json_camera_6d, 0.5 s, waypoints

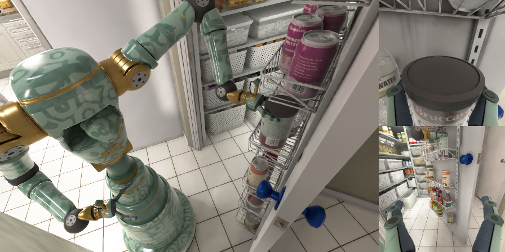R -174 230 587, 94 -31 14, 32 66 -68, 83, tips 0 -58 91, 0 58 92. L 249 -43 501, 78 39 -48, -61 62 -49, 71, tips 0 43 96, 0 -38 97. Camera 736, -11 -69 -72
{"right": {"position": [-0.174, 0.230, 0.587], "rotation": [-0.119, -0.686, -0.718, 0.324, 0.656, -0.681], "gripper": 0.083, "thumb": [0.000, -0.058, 0.091], "index": [0.000, 0.058, 0.092]}, "left": {"position": [0.249, -0.043, 0.501], "rotation": [-0.108, -0.682, -0.724, -0.612, 0.619, -0.492], "gripper": 0.071, "thumb": [0.000, 0.043, 0.096], "index": [0.000, -0.038, 0.097]}}

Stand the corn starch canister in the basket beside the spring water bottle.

{"right": {"position": [-0.175, 0.230, 0.587], "rotation": [-0.120, -0.692, -0.712, 0.321, 0.652, -0.687], "gripper": 0.083, "thumb": [0.000, -0.059, 0.091], "index": [0.000, 0.058, 0.091]}, "left": {"position": [0.249, -0.038, 0.506], "rotation": [-0.108, -0.682, -0.723, -0.613, 0.619, -0.491], "gripper": 0.055, "thumb": [0.000, 0.027, 0.098], "index": [0.000, -0.015, 0.096]}}
